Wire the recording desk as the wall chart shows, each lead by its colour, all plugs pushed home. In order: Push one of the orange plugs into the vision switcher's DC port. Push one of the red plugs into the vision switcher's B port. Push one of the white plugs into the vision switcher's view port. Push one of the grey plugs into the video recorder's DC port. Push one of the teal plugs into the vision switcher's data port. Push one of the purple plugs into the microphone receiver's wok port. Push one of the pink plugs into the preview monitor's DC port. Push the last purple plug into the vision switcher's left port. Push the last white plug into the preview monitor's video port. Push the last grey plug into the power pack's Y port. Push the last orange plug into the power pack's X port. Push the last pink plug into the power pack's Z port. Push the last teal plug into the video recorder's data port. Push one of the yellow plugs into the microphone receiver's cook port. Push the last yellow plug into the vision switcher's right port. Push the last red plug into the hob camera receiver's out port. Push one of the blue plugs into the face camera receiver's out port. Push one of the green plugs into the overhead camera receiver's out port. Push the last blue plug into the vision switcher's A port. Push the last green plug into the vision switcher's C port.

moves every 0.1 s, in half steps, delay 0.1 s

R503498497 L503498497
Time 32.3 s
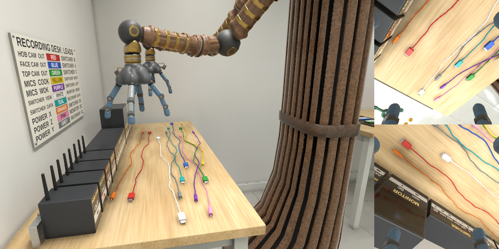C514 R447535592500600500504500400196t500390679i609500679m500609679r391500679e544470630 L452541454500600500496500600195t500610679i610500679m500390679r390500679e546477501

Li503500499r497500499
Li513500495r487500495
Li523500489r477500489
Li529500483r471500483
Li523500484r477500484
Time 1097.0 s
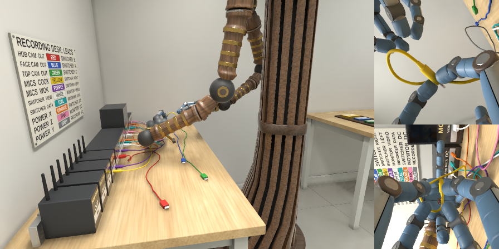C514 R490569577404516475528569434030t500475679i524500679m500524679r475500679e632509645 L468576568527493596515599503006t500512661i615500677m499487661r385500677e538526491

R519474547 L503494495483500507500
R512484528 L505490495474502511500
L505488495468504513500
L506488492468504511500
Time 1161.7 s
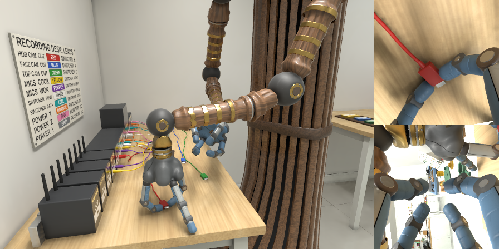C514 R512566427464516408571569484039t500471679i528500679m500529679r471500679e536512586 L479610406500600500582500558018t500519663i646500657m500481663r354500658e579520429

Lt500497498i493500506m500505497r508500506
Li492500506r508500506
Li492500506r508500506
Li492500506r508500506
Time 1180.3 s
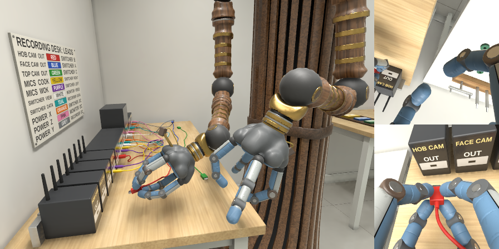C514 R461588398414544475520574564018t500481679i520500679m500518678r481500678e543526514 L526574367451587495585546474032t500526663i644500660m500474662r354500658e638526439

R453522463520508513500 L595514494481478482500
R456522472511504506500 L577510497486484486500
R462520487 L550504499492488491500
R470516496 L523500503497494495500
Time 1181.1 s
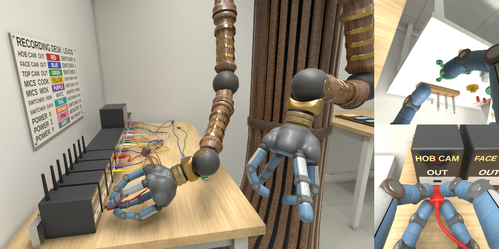C514 R447595390408538487516565574018t500481678i520500679m500518678r481500678e541519487 L549578364467591474594530485032t500526663i644500660m500474662r354500658e654521447

hold
hold
hold
R499498504 L498498503
R498498506
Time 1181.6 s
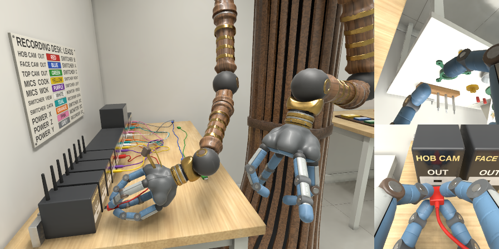C514 R447595390408538486516565574018t500480678i520500679m500518678r481500678e541519487 L549578364467591474594530485032t500526663i644500660m500474662r354500658e654521446

L499498504
hold
hold
R493502499498504503500
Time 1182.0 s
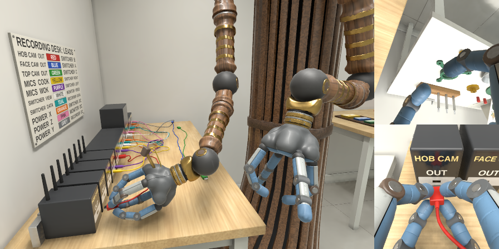C514 R447595390408538486516565574018t500480678i520500679m500518678r481500678e541519488 L548578364467591474594530485032t500526663i644500660m500474662r354500658e654521446

R486506499496506505500
R484508498496508505500
R486508499496508505500
R490502500
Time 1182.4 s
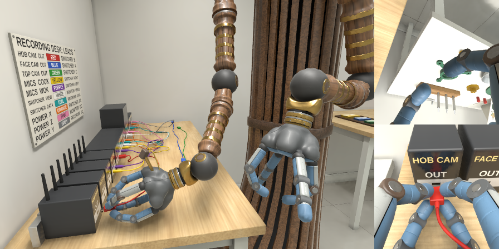C514 R444596390407535489517567572018t500481678i520500679m500518678r481500678e538517481 L549578364467591474594530485032t500526663i644500660m500474662r354500658e654521446

hold
R503496502500500500500
R503498502
hold
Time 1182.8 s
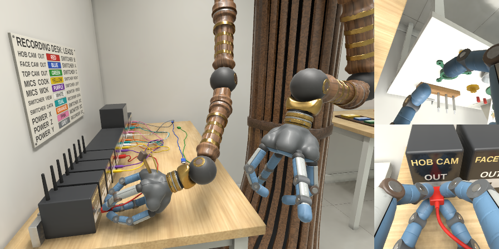C514 R443597390406533491517568571018t500481678i520500679m500518678r481500678e537515478 L548578364467591474594530485032t500526663i644500660m500474662r354500658e654521446

hold
R499500502
R496502502
R493504502501500498500
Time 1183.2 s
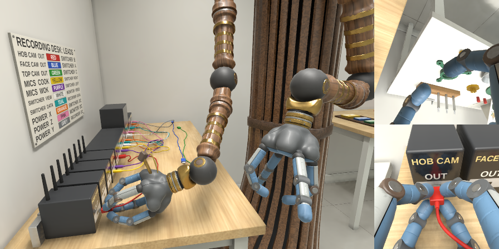C514 R443597389406533491517568571018t500481678i520500679m500518678r481500678e537515478 L549578364467591474594530485032t500526663i644500660m500474662r354500658e654521446

R492506504
R495504503
R496500502
R496500502498500496500
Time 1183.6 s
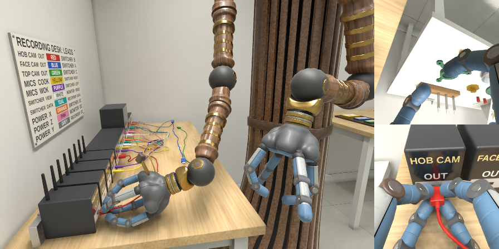C514 R442598389406534491517567572018t500481678i520500679m500518678r481500678e535514476 L549578364467591474594530485032t500526663i644500660m500474662r354500658e654521446

R496502502499500492500i497501499m501495497r504499499
R496502502500500490500t499503499i497501498m501494496r504499498
R495502503502500491500
Ri494500497m500495498r505500497
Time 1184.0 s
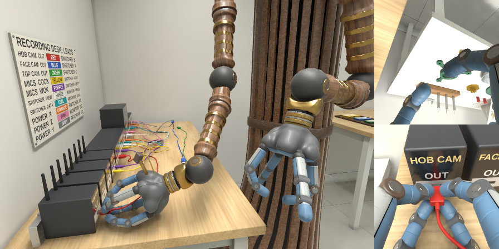C514 R441599389408538491520567572018t500481678i520500679m500519678r481500679e536514477 L549578364467591474594530485032t500526663i644500660m500474662r354500658e654521446

hold
hold
R498506503490500497500
R498508506481500495500
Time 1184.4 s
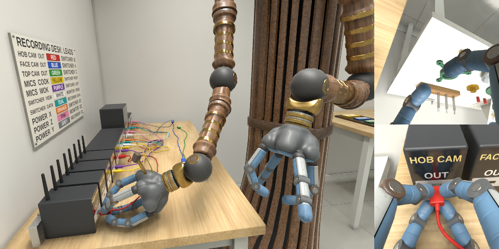C514 R441599389409540491522566572018t500482678i520499678m499519679r480501679e536515478 L549578364467591474594530485032t500526663i644500660m500474662r354500658e654521446

hold
R495504503
R493504502498500499500
R493502502
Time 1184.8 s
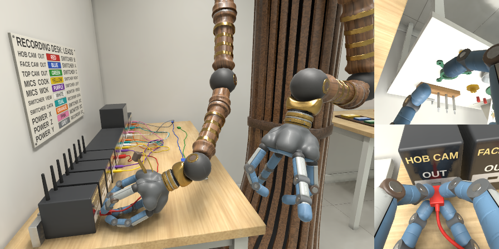C514 R441600389409540488523571566018t500482678i519499678m499519679r480501679e537516480 L549578364467591474594530485032t500526663i644500660m500474662r354500658e654521446

R492502504
hold
hold
R495502503504500498500t500504499i493501498m502492496r509499496
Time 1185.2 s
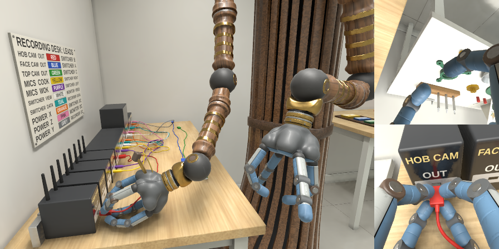C514 R441600389409540487522572566018t500482677i519499677m498519679r480501679e536516481 L549578364467591474594530485032t500526663i644500660m500474662r354500658e654521446

R498500503506500499500t500509496i486501493m502484491r516499491
R495500503506500499500t500514492i478501487m502476485r524499485
R492504504t500515491i477501486m501476485r525499485
R490504503
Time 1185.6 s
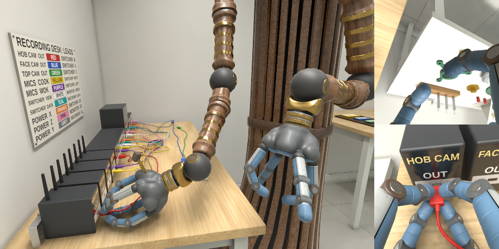C514 R441599389409540489522569568015t500484677i518499677m499518678r481502678e536516480 L549578364467591474594530485032t500526663i644500660m500474662r354500658e654521446

R488504503
R483504502
R482506501 L499500502
R480506502
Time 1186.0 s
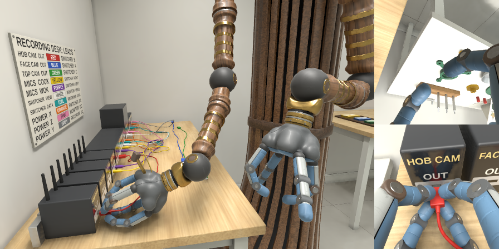C514 R440599389409540489522569569014t500484676i518500677m497518678r481503678e536515479 L549578364467591474594530485032t500526663i644500660m500474662r354500658e654521446

R480506502
R480506502
R483506502
hold
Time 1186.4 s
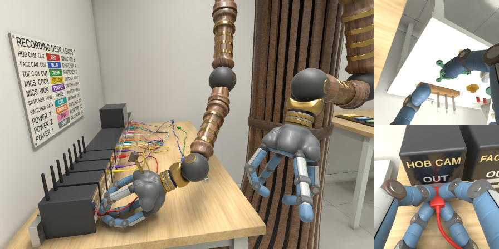C514 R439599389409540489522570568013t500485676i518500676m497517678r481503678e535515478 L549578364467591474594530485032t500526663i644500660m500474662r354500658e654522446

hold
R496502502t500511495i480500490m503480488r522497488
R503498502t500508496i484500492m503483490r518497490
R503498502t500507497i486500494m503486492r515497492
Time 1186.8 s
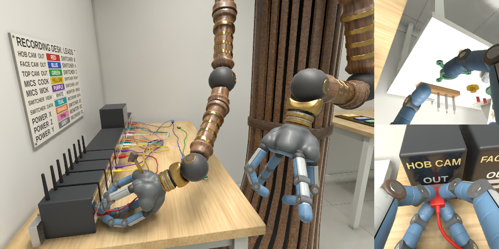C514 R439599389409540489522569568013t500484676i518500677m497517678r481503678e535515478 L549578364467591474594530485032t500526663i644500660m500474662r354500658e654522446

Rt500506497i487501494m503487493r514497493
Rt500502498i492501496m503492495r509497495
Rt500495500i501501499m503502498r500498498
R499500502t500490501i507501501m503508500r493498500
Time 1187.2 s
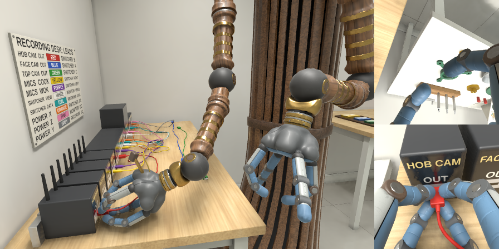C514 R439599389409540489522569569015t500483677i519499678m497518678r481502678e536515479 L548578364467591474594530485032t500526663i644500660m500474662r354500658e654521446

Rt500490502i508501501m503509501r492498500
Ri508501502m502509502r493498501
Rt500498501i504500501m500504501r497499501
R502496504i501500501
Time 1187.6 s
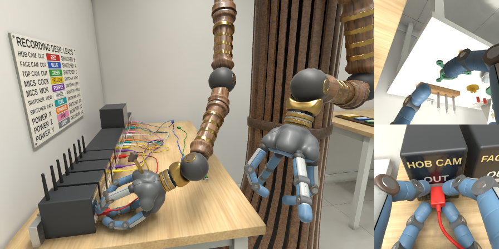C514 R439599389409541489523569569034t500474678i527500679m500527679r473500678e536515479 L549578364467591474594530485032t500526663i644500660m500474662r354500658e654521446

R506494505i499500500m500499500e512502502
R512490504
R517488504
R522484507
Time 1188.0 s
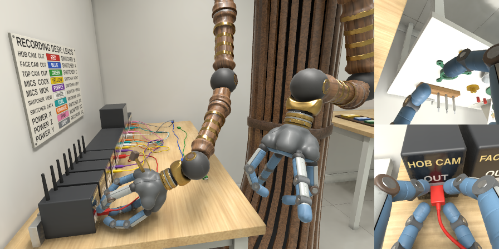C514 R440598389409541489523569569035t500473679i527500679m500527679r473500679e538516480 L549578364467591474594530485032t500526663i644500660m500474662r354500658e654521446

R525482507
R516488505
R505496504
hold
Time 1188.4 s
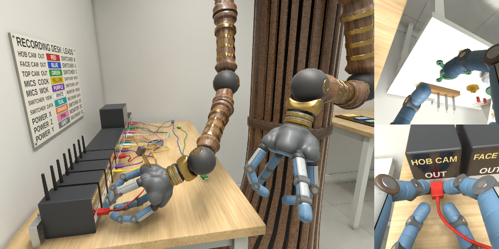C514 R445595390409541489523569569035t500473679i527500679m500527679r473500679e541518485 L549578364467591474594530485032t500526663i644500660m500474662r354500658e654521446

hold
hold
R517494504t500499500i502500500m500502500r499500500 L497502513506494499500t500499500i502500498m500501500
R538490507 L495506522512486497500t500498499i499500501m500503499r504500503
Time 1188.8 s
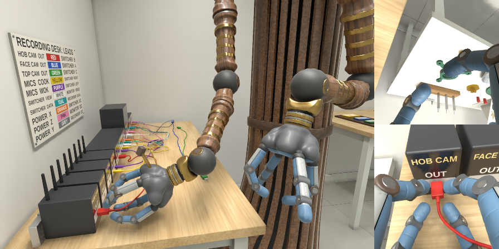C514 R445596390409541489523569569035t500473679i527500679m500527679r473500679e541518484 L548578364467591474594530485032t500526663i644500660m500474662r354500658e654522446

R560484512t500499500 L493506531517478495500t500499500i502500498m500501500r500499500
R576476517498500499500 L493508538519474492500i504500496m500500501r499500499
R582464525494498498500 L492508539520474491500i504500496m500499501
R581454534487496494500 L492506539520472491500i504500496r499500499
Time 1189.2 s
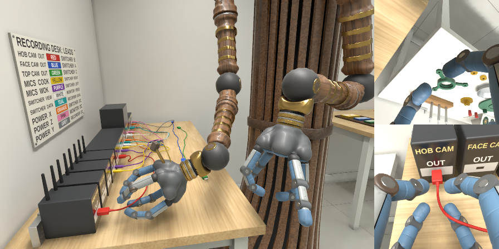C514 R457592391410541488523569568038t500472679i529500679m500529679r472500679e545521492 L547580370474594480596528503030t500525662i643500661m500476662r355500659e649523446

R569448542479494488500 L494504539519472489500i505500496
R555450544474492484500 L494502539517472488500i503500497
R546456542471490485500 L496502540517472488500i503500497
R543462539470490483500 L497498539516470487500i501500499
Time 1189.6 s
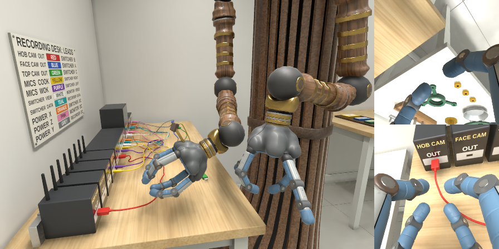C514 R473582399414546477526577559038t500472679i529500679m500529679r472500679e544527516 L546581379484598489595519527030t500525663i645500658m500475663r354500658e643525445

R543468536468490482500 L499496540514470486500
R538470536468490482500 L498494537512472484500
R537474534470490483500e463490585 L500494528508478486500
R535478533470490483500 L501496521506486489500
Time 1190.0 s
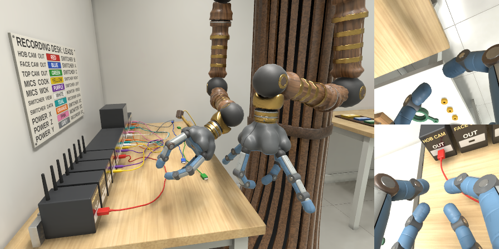C514 R483574407425550457534585540038t500472679i529500679m500529679r472500679e535527543 L546581388497600498586504551030t500525663i646500657m500475663r354500658e636526443

R535480530467490484500 L501498511504492495500
R533482532467490484500
R535484530470488483500
R533486529470488483500
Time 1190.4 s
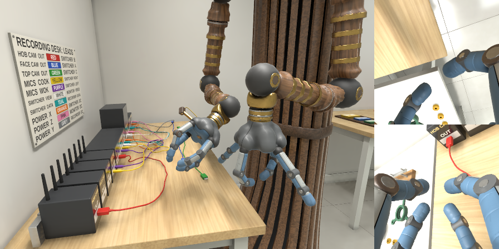C514 R490570412433547442541588524038t500472679i529500679m500529679r472500679e530524556 L547580390500600500583500555030t500525663i646500657m500475663r354500658e635526443

R533488529470488483500
R532490528468488482500
R532492528468488482500
R530494527468490485500
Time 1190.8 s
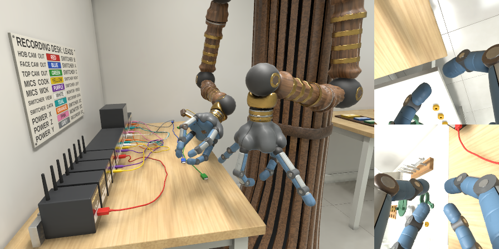C514 R498568417445540427551585508038t500472679i529500679m500529679r472500679e526518570 L546580390500600500583500555030t500525663i646500657m500475663r354500658e635526443

R533496526468488485500e497478546
R531496525468488482500
R530498524470488483500
R528500522471490485500
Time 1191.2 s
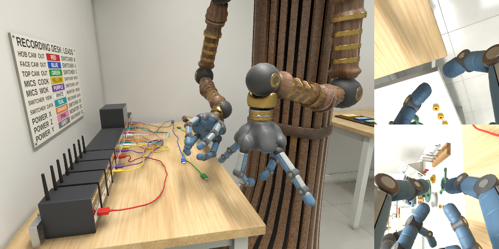C514 R506566423457526414563577492038t500472679i529500679m500529679r472500679e526513582 L546580390500600500583500555030t500525663i646500657m500475663r354500658e635526443

R523502519477492487500
R517502514482494491500
R509500507489496494500
hold
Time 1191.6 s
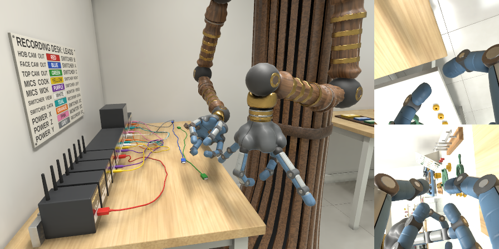C514 R510566427464516408570569484038t500472679i529500679m500529679r472500679e521511584 L546580390500600500583500555030t500525663i646500657m500475663r354500658e635526443

hold
hold
hold
R503498500
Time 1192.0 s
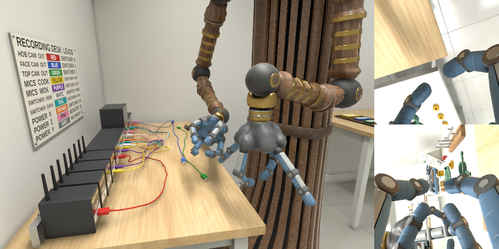C514 R510566427464516408571569484038t500472679i529500679m500529679r472500679e521511584 L546580390500600500583500555030t500525663i646500657m500475663r354500658e635526443

R504498498 L503500500
hold
hold
hold
B500499498
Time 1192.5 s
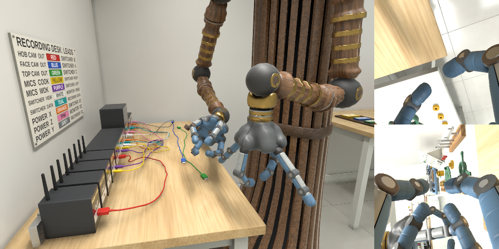C514 R511566426464516408571569484038t500472679i529500679m500529679r472500679e521511584 L547581390500600500583500555030t500525663i646500657m500475663r354500658e635526443

B498492489
B495483476
B491473462
B488464449
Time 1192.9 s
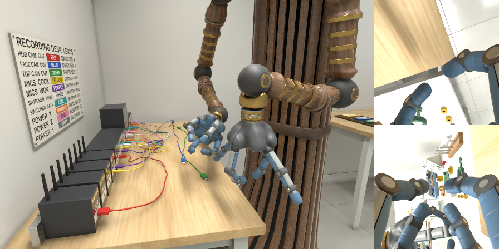C514 R506566434460516410570569481038t500472679i529500679m500529679r472500679e523511590 L540581396500600500586500551030t500525663i646500657m500475663r354500658e632526445

B485457439
B483452432
B482450428
B482450427
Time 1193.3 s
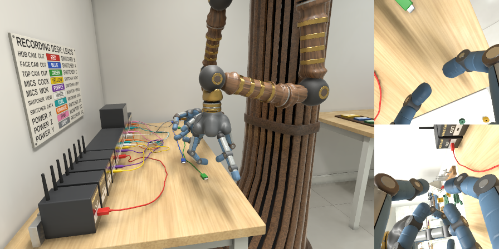C514 R490566474443516419565569468038t500472679i529500679m500529679r472500679e535511620 L516581429500600500594500534030t500525663i646500657m500475663r354500658e617526458

B483452430
B484456435
B487461443
B490468454
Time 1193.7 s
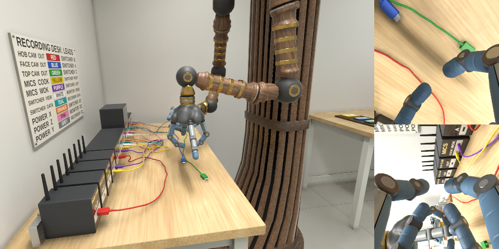C514 R481566521427515434556569454038t500472679i529500679m500529679r472500679e562511657 L497580472500600499599500512030t500525663i646500657m500475663r354500658e599526479

B493477467
B496487481
hold
hold
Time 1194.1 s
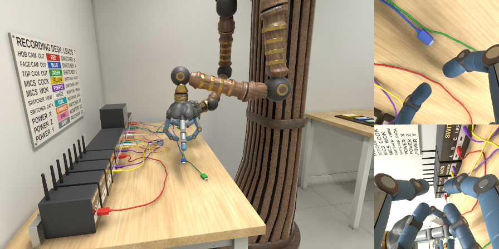C514 R481566536423515439553569450038t500472679i529500679m500529679r472500679e570511665 L493580486500600499600500505030t500525663i646500657m500475663r354500658e596526486

hold
hold
hold
hold
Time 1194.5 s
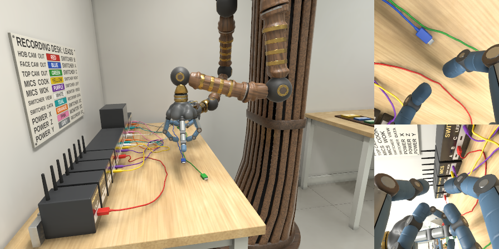C514 R481566534423516439553569450038t500472679i529500679m500529679r472500679e570511665 L493581484500600500600500505030t500525663i646500657m500475663r354500658e596526486

hold
hold
hold
L499512480498494502500
